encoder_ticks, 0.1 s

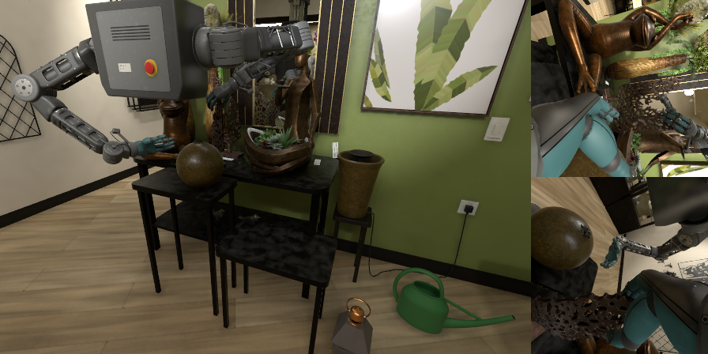R joints 103 31 -116 104 -28 45 49, 424 43 1017, 25 55 -80, -91 42 1, 39, tips 15 20 124, 21 74 125, 4 74 125, -13 75 121. L joints -51 56 -45 122 -128 -59 -109, 158 141 903, 53 -80 28, -83 -42 38, 96, tips 15 12 123, 21 -106 124, 4 -106 125, -13 -107 122. Torso joints 377. Base. Camera -712 -669 1168, 87 33 -37, 37 -93 2
3222,2405,729,3230,1725,2557,2603,39,15,20,124,21,74,125,4,74,125,-13,75,121,1472,2681,1532,3434,589,1372,812,96,15,12,123,21,-106,124,4,-106,125,-13,-107,122,377,0,0,2048

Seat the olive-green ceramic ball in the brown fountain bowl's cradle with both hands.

3247,2433,731,3257,1727,2569,2615,79,15,0,124,21,94,125,4,94,125,-13,93,122,1472,2681,1532,3434,589,1372,812,96,15,12,123,21,-106,124,4,-106,125,-13,-107,122,377,0,0,2048
